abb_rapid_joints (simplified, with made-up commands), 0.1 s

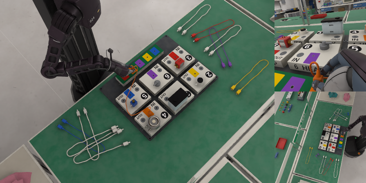R joints -22 31 -20 132 5 -40 77, 353 -72 68, 27 71 -65, 94 -34 2, 0, tips 15 38 101, 12 59 105, 6 38 53, -9 35 48, -18 35 43. Torso joints 734. Base. Camera 836 -773 1486, -24 37 -90, 89 46 -5
MoveAbsJ [-22.4,30.5,-20.2,131.8,5.3,-40.2,76.6], v10, fine, tool0;
g_MoveTo 0.0;
Set_thumb [15.1,37.5,100.8];
Set_index [12.0,58.6,105.2];
Set_middle [5.8,37.6,53.2];
Set_ring [-8.6,35.0,47.5];
Set_little [-18.2,35.2,42.9];
Set_torso [733.6];
Set_base [0.0,0.0,0.0];

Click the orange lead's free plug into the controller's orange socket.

MoveAbsJ [-22.5,30.6,-20.1,132.3,5.3,-40.7,76.7], v20, fine, tool0;
Set_thumb [16.5,66.5,80.8];
Set_index [25.0,6.6,65.3];
Set_middle [5.8,37.7,53.2];
Set_ring [-9.0,35.3,47.2];
Set_little [-18.0,35.5,43.0];
Set_base [0.1,0.0,0.0];
